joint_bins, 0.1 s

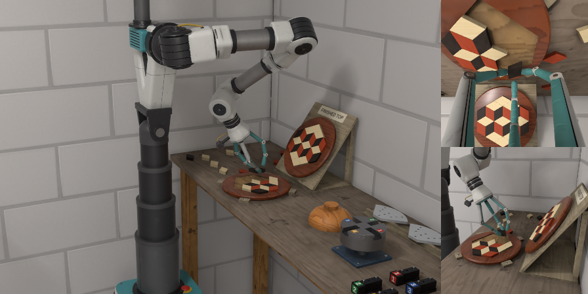R joints 98 15 -137 134 -144 75 -102, 371 -92 863, 51 -1 -86, 45 86 26, 30, tips 0 -23 199, 20 12 199, -15 9 198. Torso joints 443. Base. Camera -618 -1912 1596, 40 87 -30, 91 -42 0

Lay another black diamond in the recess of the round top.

126 131 130 128 127 129 125 21 128 128 128 128 128 128 128 128 128 127 128 128 128
